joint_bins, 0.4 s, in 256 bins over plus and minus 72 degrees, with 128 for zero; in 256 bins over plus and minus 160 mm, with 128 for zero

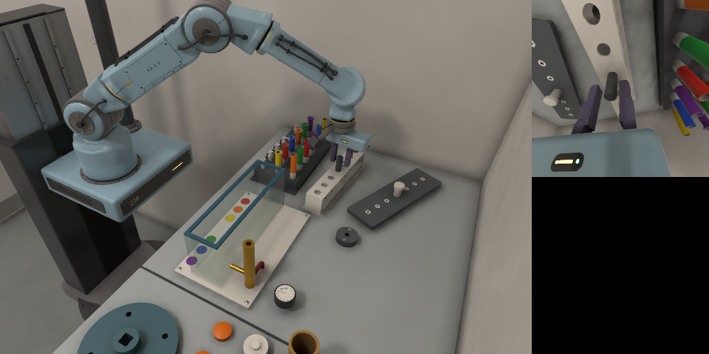R joints -19 49 7 73 -25 69 -76, 639 240 912, 0 0 -100, -99 11 0, 28. Torso joints 491. Camera 857 -538 1464, -38 69 -62, 88 48 0

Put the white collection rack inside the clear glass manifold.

128 131 128 127 128 126 128 97 128
